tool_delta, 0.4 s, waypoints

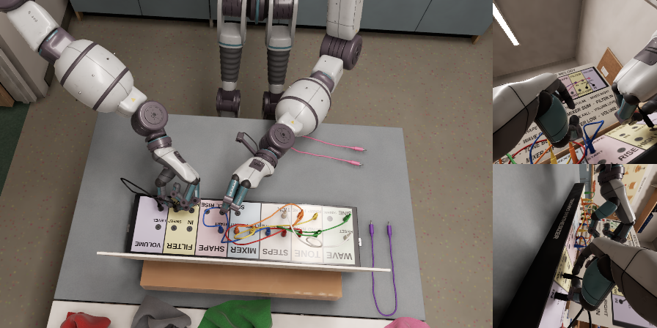R -167 1099 385, -23 56 -79, 95 -5 -32, 1, tips 24 42 133, 30 70 137, 9 56 79. L -26 1043 358, -46 46 -76, 14 88 44, 7, tips 24 -39 133, 26 -78 135, 9 -54 93. Base. Camera 1194, 2 90 43, 100 -3 0

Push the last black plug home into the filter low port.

R500499500500500500505t500498500i497504499m500499511 L500500500500500500501t500500501i500499500m500500499 B500500500
